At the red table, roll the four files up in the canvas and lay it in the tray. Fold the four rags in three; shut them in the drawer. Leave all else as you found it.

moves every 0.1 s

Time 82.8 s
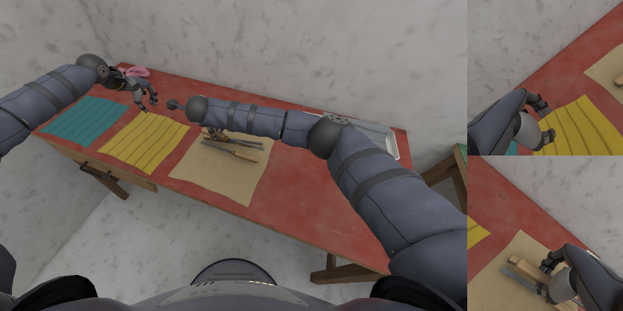C555 R483629366500600499538501593017t515529624i524561625m506561625r490543556l478542551e549576314 L420616390500600500463500407028t515475624i523432625m506432625r490460566l479461560e385564293 E500554

R491517502 L500500501
R497516501 L500500500
R500512500
R500507500
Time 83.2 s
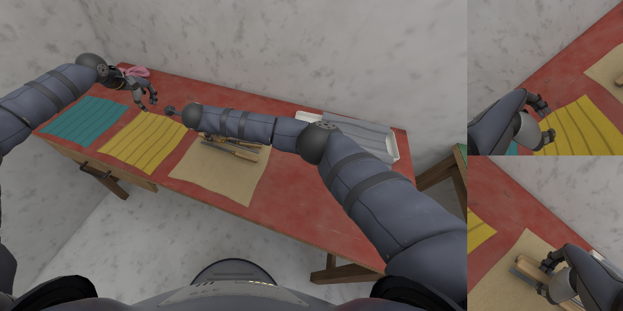C555 R480636367500600499538500593017t515529624i524561625m506561625r490543556l478542551e545579312 L419616390500600500463500407028t515475624i523432625m506432625r490460566l479461560e385564293 E500554

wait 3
L500501500
hold
hold
R501500500
hold
hold
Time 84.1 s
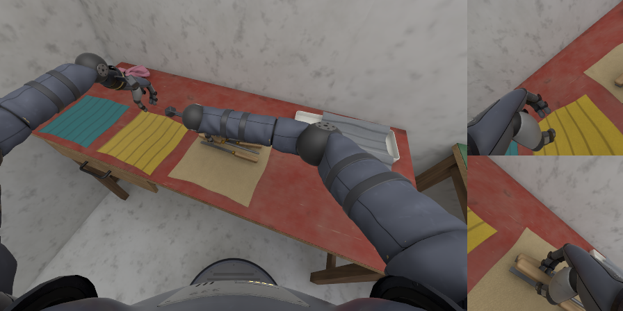C555 R480636367500600500538500593017t515529624i524561625m506561625r490543556l478542551e545579312 L419616390500600500463500407028t515475624i523432625m506432625r490460566l479461560e385564293 E500554

hold
R500503499
R499506499
R499509498500499500500
R500510498
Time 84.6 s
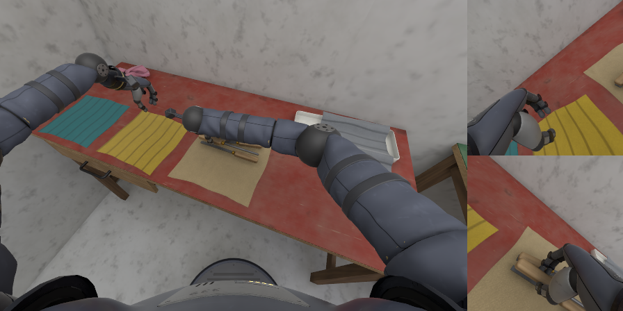C555 R480638367500600500537500593017t515529624i524561625m506561625r490543556l478542551e545580312 L419616390500600500463500407028t515475624i523432625m506432625r490460566l479461560e385564293 E500554

R501511499e500502499
R500511499e499501499
R500509500
R500507500
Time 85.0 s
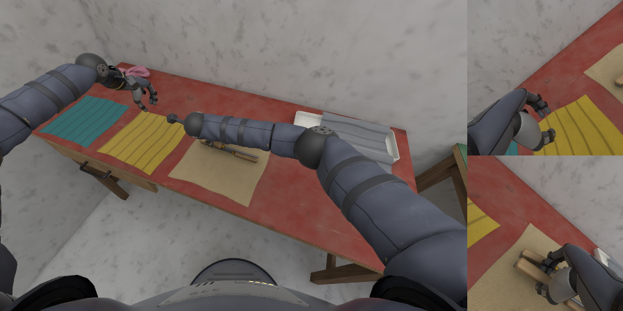C555 R480643367500600500537500593017t515529624i524561625m506561625r490543556l478542551e545581311 L419616390500600500463500407028t515475624i523432625m506432625r490460566l479461560e385564293 E500554

R500504500
hold
hold
Rt500500499i500504500m500503500
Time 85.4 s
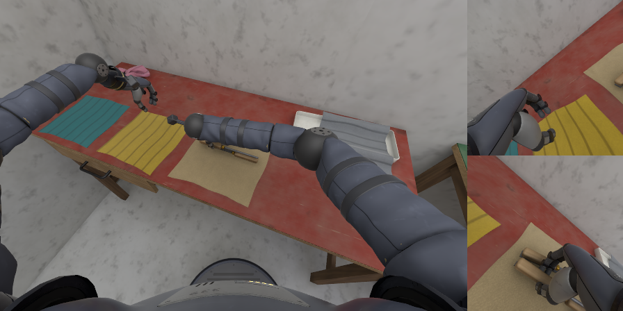C555 R480643367500600500537500593017t515529624i524561625m506561625r490543556l478542551e544582311 L419616390500600500463500407028t515475624i523432625m506432625r490460566l479461560e385564293 E500554

Rt498489500m500505500
Rt498488500i500504500
Rt498486500i500504500m501504500
Rt499496500i500501500m501502500
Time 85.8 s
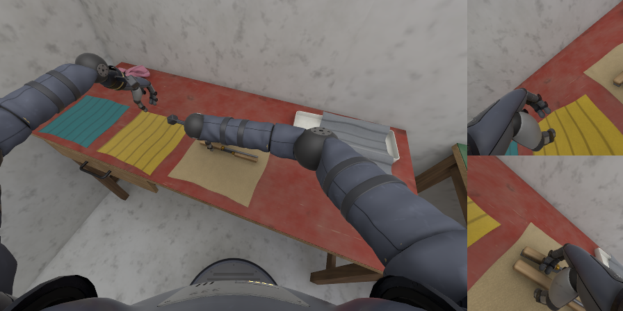C555 R480643367500600500537500593035t513516624i524566625m507566625r490543556l478542551e544582311 L419616390500600500463500407028t515475624i523432625m506432625r490460566l479461560e385564293 E500554

Rt500503500i500499500m501500500
Rm500497500
Rt501504500m499495500
Rt500502500m499497500
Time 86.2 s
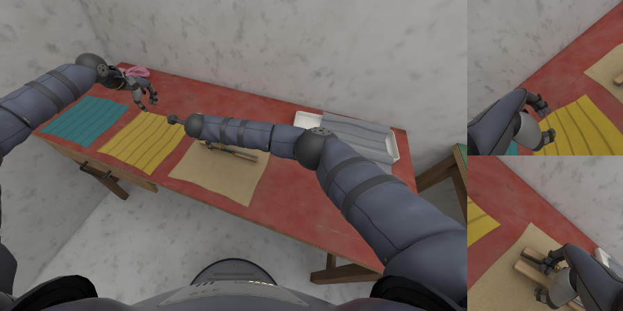C555 R480643367500600500537500593028t514521624i524565625m507563625r490543556l478542551e544582311 L419616390500600500463500407028t515475624i523432625m506432625r490460566l479461560e385564293 E500554

Rm499499500
Rm500501500
Rm500501500
Ri499500500m499501500
R500497499i498500500
R500492499m498501500
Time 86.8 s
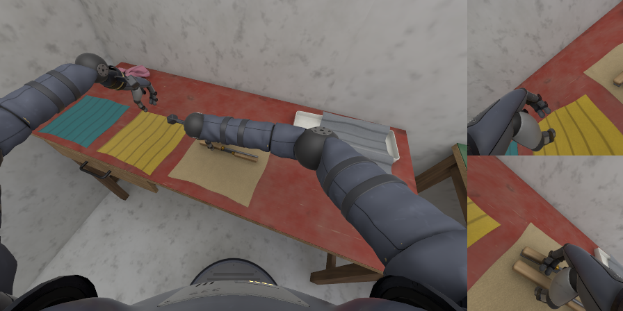C555 R480642366500600500537500593028t514521624i522565625m505564625r490543556l478542551e544582311 L419616390500600500463500407028t515475624i523432625m506432625r490460566l479461560e385564293 E500554

R501488500
R501485500
R501487500i499500500
R500490500
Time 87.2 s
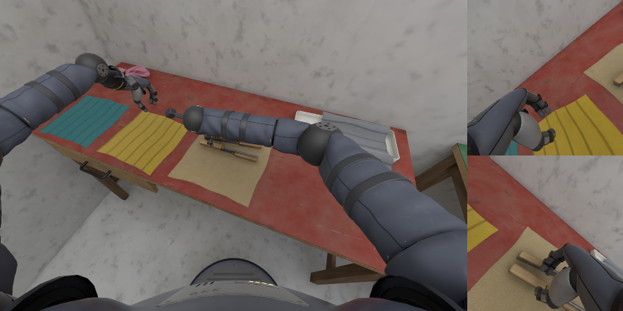C555 R480636366500600500537500593028t514521624i521565625m504564625r490543556l478542551e546579312 L419616390500600500463500407028t515475624i523432625m506432625r490460566l479461560e385564293 E500554

R500495500
hold
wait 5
R500502500
hold
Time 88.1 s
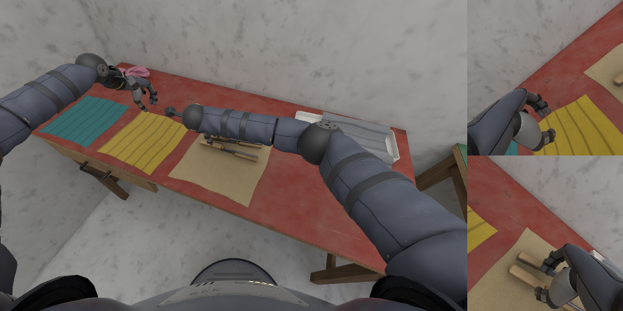C555 R480636367500600500537500593028t514521624i521565625m504564625r490543556l478542551e546579312 L419616390500600500463500407028t515475624i523432625m506432625r490460566l479461560e385564293 E500554

hold
hold
R502500499t501495500i503512500m502513500r500497510l501498509 L503501501
R505500499t501487500i503521500m502521500 L506502502
R508500499t501479500i502527500m502527500 L509503502
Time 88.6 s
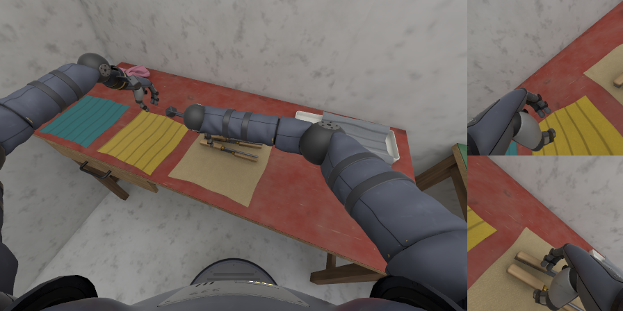C555 R482635366500600500537500593052t514514624i523580625m506580625r490540565l479539559e547579312 L421617391500600500463500407028t515475624i523432625m506432625r490460566l479461560e386564294 E500554

R510500499t501475500i501527500m501527500l500500502 L512504503
R512500499t501478499i500521499m500522500 L515505504
R513500498500499500500 L516506505
R513500498i500504499e515497502 L516506505
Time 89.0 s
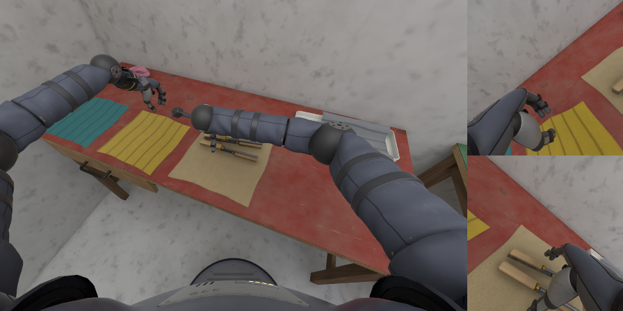C555 R487635366500600500536500593096t515489623i524605624m506605626r490540566l479539560e552579313 L427619393500600500463500407028t515475624i523432625m506432625r490460566l479461560e389565296 E500554

R513500499 L516505505
R513500499 L516505505
R513500498 L515505505
R513501498 L516506504e509499507
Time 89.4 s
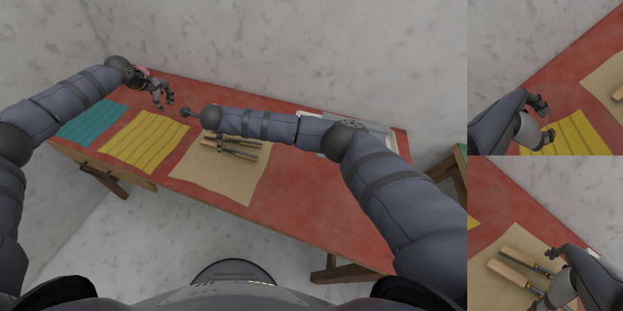C555 R492634365500600500536500593096t515488623i524606624m506606626r490540566l479539560e558578313 L434620395500600500463500407028t515475624i523432625m506432625r490460566l479461560e393566300 E500554

R513501498500499500500 L516506504
R513500498 L516505505
R513500498 L515505505
R513500499 L516505505
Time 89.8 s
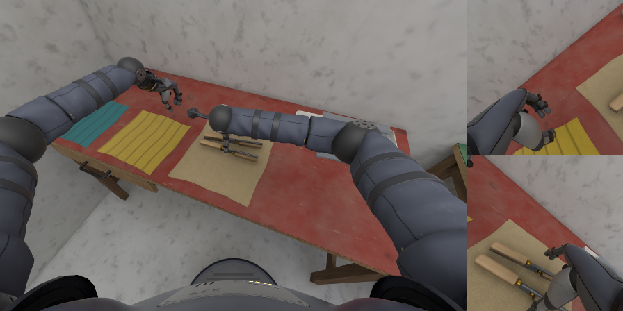C555 R498634364500600500535500594096t515488623i524606624m506606626r490540566l479539560e564578313 L441622397500600500463500407028t515475624i523432625m506432625r490460566l479461560e398566303 E500554

R513500499 L515506505
R513500498 L516506504
R513501498500499500500 L516505504
R512501499 L515505505
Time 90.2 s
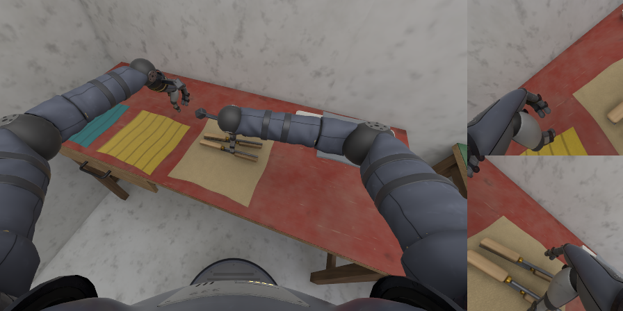C555 R504634364500600500534500594096t515488623i524606624m506606626r490540566l479539560e570578312 L448624399500600500463500407028t515475624i523432625m506432625r490460566l479461560e403568306 E500554

R511502499e510497499 L515506505
R509503499 L513506504
R508504499 L512505503
R505507499 L510505503
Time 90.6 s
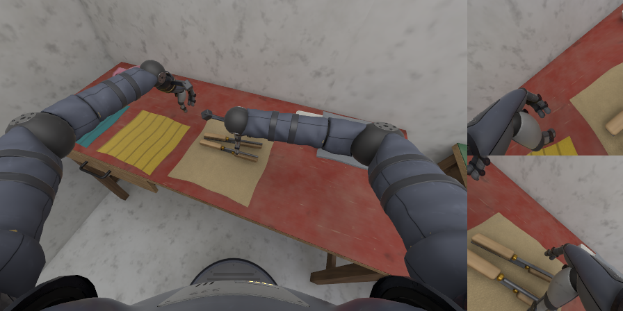C555 R508635363500600500534500594096t515488623i524606624m506606626r490540566l479539560e574578311 L454627401500600500463500407028t515475624i523432625m506432625r490460566l479461560e408569308 E500554

R503509499 L510506504
R502509500 L507506503
R501508501 L505504502
R500505500 L502502501
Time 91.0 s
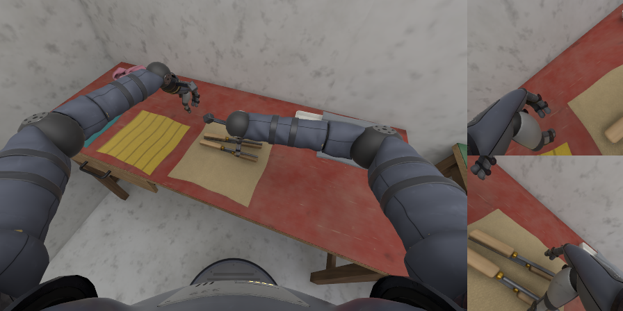C555 R508639363500600500534500594096t515488623i524606624m506606626r490540566l479539560e575580310 L456629402500600500463500407028t515475624i523432625m506432625r490460566l479461560e411570309 E500554

hold
hold
hold
R500504500
R500507500 L500501500
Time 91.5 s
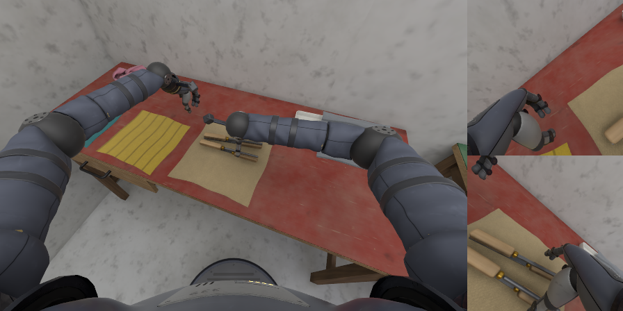C555 R508639363500600500534500594096t515488623i524606624m506606626r490540566l479539560e575580310 L456629402500600500463500407028t515475624i523432625m506432625r490460566l479461560e412570309 E500554

R500510500
R500512500
R500513500
R500512500
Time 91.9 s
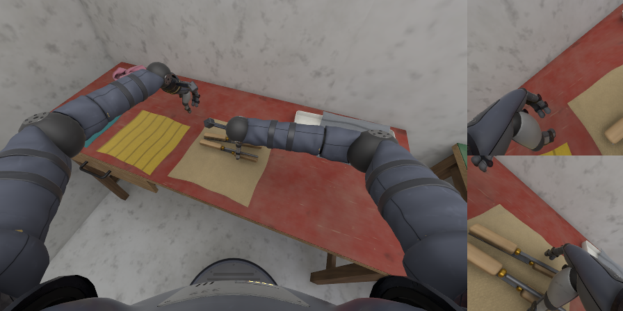C555 R508644363500600500534500594096t515488623i524606624m506606626r490540566l479539560e574582309 L456629402500600500463500407028t515475624i523432625m506432625r490460566l479461560e412570309 E500554

R500510499
R500508499
R500505500
hold
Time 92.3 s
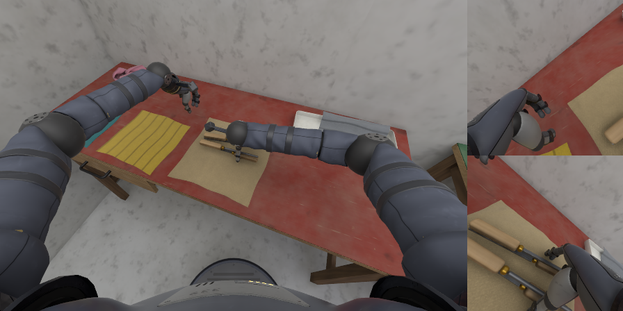C555 R508647363500600500534500594096t515488623i524606624m506606626r490540566l479539560e573584309 L456629402500600500463500407028t515475624i523432625m506432625r490460566l479461560e412570309 E500554

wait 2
Rt500513501i500492501m500492500
Rt500516501i500488501m500488500
Rt500514501i500487501m500489500
Rt500501500i500489500m500489500
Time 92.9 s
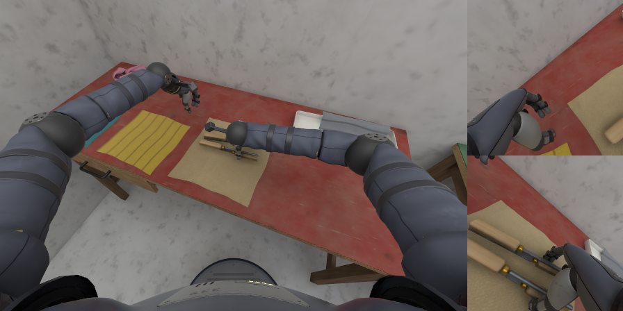C555 R508647363500600500534500594077t515502624i524594626m506595626r490540566l479539560e573584309 L456629402500600500463500407028t515475624i523432625m506432625r490460566l479461560e412570309 E500554

Rt500504500i500499500m500499500
Rt500509500i500499500m500498500r500500499l500500499
Rt500515500i500498500m500498500r500500497l501500497
Rt500513499i500496500m500495499
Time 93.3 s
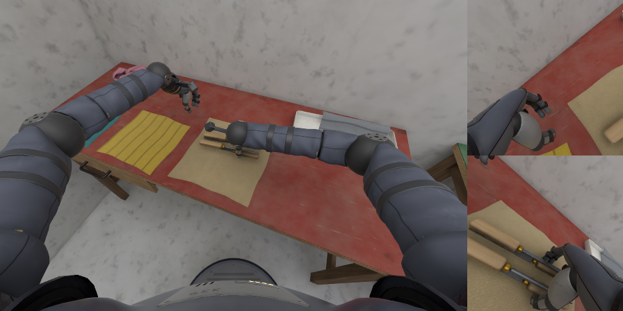C555 R508647363500600500534500594066t515510625i524590626m506591626r490540565l479539559e573584309 L456629402500600500463500407028t515475624i523432625m506432625r490460566l479461560e412570309 E500554

Rt500511499i500494500m500494499r500500497
Rt500493500i500498500m500496500r500500502l500500502
Ri500499500r500500502l500500502
hold
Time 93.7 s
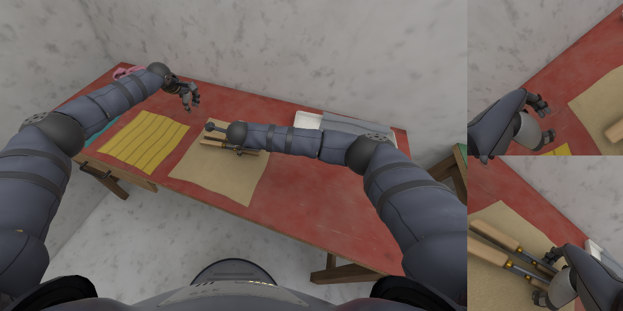C555 R508647363500600500534500594060t515511624i524586626m506586625r490540565l479539559e573584309 L456629402500600500463500407028t515475624i523432625m506432625r490460566l479461560e412570309 E500554

Rr500500501l500500501
hold
hold
Rt500505500i500496500m500495500
hold
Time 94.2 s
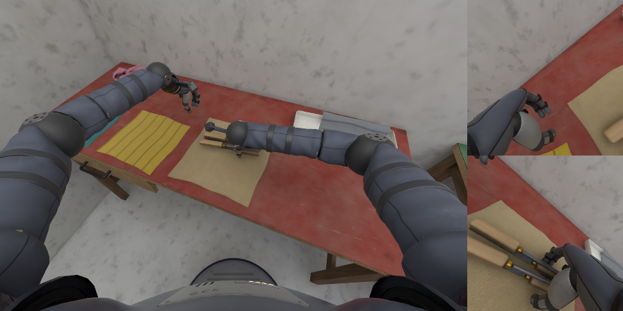C555 R508647363500600500534500594059t515510624i524584626m506584625r490540566l479539560e573584309 L456629402500600500463500407028t515475624i523432625m506432625r490460566l479461560e412570309 E500554

Rt500505500i500496500m500495500
Rt500504500i500496500m500495500
Rt500504500i500496500m500495500
Rt500504500i500495500m501500500
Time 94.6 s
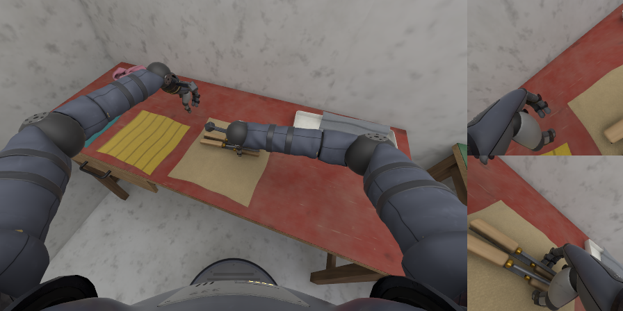C555 R508647363500600500534500594049t516515624i524579626m506579626r490540566l479539560e573584309 L456629402500600500463500407028t515475624i523432625m506432625r490460566l479461560e412570309 E500554

Rt499504500i500495500
Rt499504500i500498500m500502500
Rt500501500m500498500
Rt501504499i500498499m500496499r500501499l500500499
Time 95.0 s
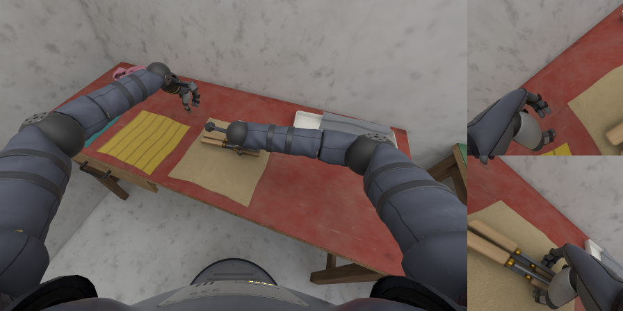C555 R508647363500600500534500594046t515517624i524577626m506579626r490540566l479539560e573584309 L456629402500600500463500407028t515475624i523432625m506432625r490460566l479461560e412570309 E500554

Rt501505499i500497499m500495499r500500497l501500497
Rt500507499i500495499m500495499r500500497
Rr500500497
Rr500500497l500500498
Ri499496500l500500498
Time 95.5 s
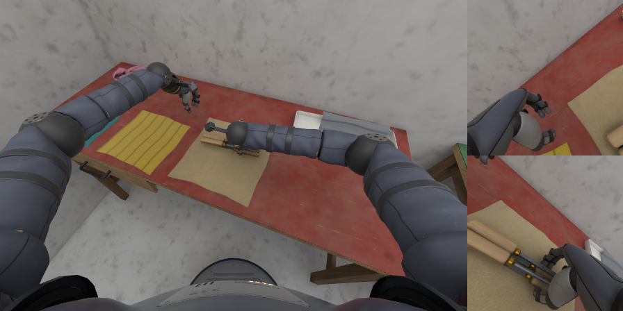C555 R508647363500600500534500594041t515519624i524575625m507576625r490540562l479539556e573584309 L456629402500600500463500407028t515475624i523432625m506432625r490460566l479461560e412570309 E500554

Rm500497500r500500497l500500498
Rt500506500l500501498
Rt500507499i500496499r500501498l500501498
hold
Rr500501499l500501499
Rr500501499l500501499
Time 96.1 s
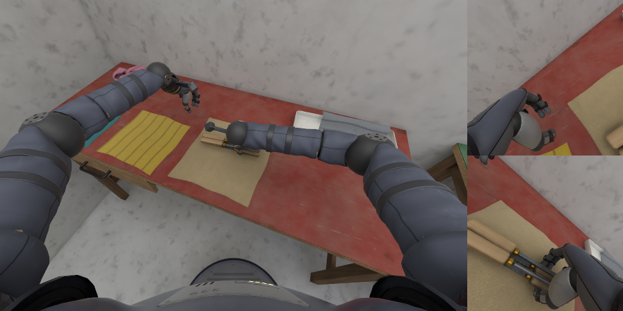C555 R508647363500600500534500594041t515520624i524574625m507575625r490541558l478541553e573584309 L456629402500600500463500407028t515475624i523432625m506432625r490460566l479461560e412570309 E500554

Rr500501499
Rr500501499
hold
hold
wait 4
